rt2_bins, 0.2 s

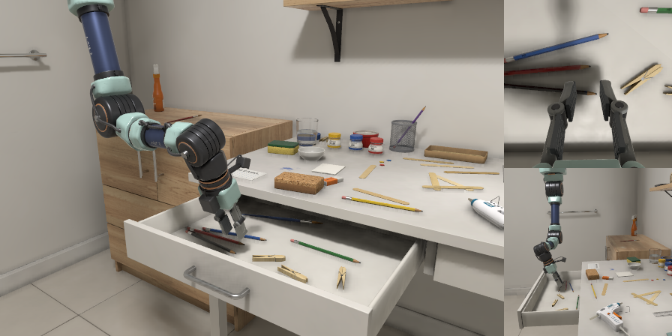R 391 42 57, 0 39 -92, 100 2 1, 30. Base. Camera 909 -587 435, -57 77 -28, 81 59 -1

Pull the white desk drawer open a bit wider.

0 111 91 133 103 128 126 186 128 128 128
